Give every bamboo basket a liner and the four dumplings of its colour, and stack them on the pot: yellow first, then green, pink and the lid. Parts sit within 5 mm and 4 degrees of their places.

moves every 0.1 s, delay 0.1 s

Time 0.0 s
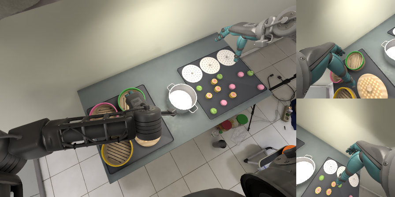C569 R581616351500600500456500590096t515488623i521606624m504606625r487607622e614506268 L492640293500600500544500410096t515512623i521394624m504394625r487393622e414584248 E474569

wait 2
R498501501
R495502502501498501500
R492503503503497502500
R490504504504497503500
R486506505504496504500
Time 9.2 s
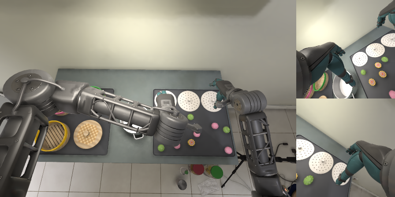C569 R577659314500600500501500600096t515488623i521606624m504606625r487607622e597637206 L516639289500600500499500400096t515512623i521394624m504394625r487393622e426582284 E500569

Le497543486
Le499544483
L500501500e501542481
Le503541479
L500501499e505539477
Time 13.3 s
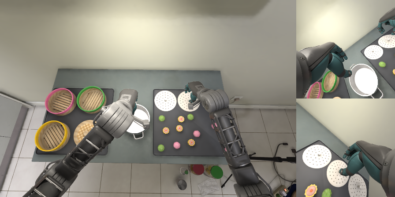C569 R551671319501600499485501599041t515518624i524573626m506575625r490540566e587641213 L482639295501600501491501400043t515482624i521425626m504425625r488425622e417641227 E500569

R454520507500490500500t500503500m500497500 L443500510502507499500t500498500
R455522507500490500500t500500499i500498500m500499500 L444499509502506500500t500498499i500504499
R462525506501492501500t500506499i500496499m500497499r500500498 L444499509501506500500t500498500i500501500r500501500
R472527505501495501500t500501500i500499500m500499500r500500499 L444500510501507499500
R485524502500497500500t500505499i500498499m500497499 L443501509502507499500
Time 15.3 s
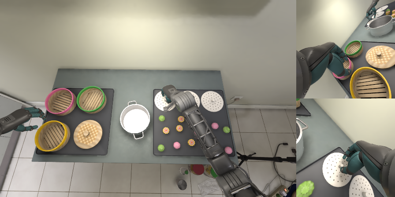C569 R523690323500600500466501594029t515524624i524568625m506569626r490540566e574644221 L374657281508599510444512418034t515477624i521429626m504429625r488428622e382620175 E500569

L478528456501506500500
L477528457501505500500
L480531462
L484533470500502500500
L491529482
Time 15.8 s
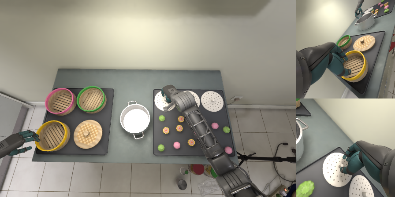C569 R523690323500600500466501594029t515524624i524568625m506569626r490540566e574644221 L361674257510599511437515424034t515477624i521429626m504429625r488428622e389620165 E500569

L496521492
L499511498
L500504500
hold
hold
L500505501t500497500i500504500m500504500r500504500
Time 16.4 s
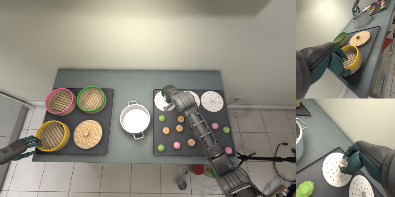C569 R523690323501600500466501594029t515524624i524568625m506569626r490540566e574644221 L360682253510599511436515425034t515477624i521429626m504429625r488428622e391621165 E500569

L500511501t500495500i500506500m500505500r500505500
L501516501i500506500m500505500r500505500
L501519500t500495500i500506500m500505500r500505500
L500519500t500496500i500506500m500505500r500505500
L499517500t500496500i500506500m500505500r500505500
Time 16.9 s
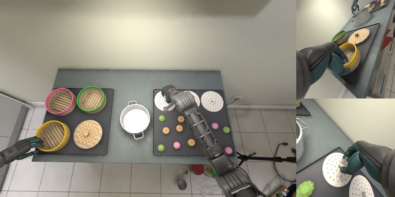C569 R523690323501600500466501594029t515524624i524568625m506569626r490540566e574644221 L360688254510599511436515425023t515472624i521436626m504434625r488434622e392623167 E500569

L500513500t500496500i500506500m500505500r500505500
L500508500t499495500i500506500m500505500r500505500
L500504500t499495500i500506500m500505500r500505500
Lt500495500i500507500m500505500r500505500
Lt500495500m500505500r500505500
